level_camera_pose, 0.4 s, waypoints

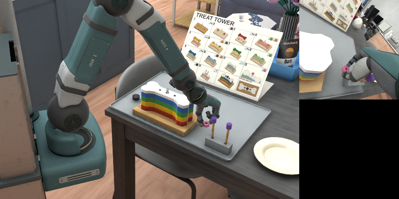R 216 762 1049, 0 100 0, 92 0 40, 9, tips 15 30 124, 16 65 125, 6 43 72. Base. Camera 834, 1 54 84, 100 -2 0
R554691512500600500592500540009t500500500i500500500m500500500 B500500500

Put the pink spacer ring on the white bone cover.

R544672520500600500587500549000t501507499i501494499m500500496
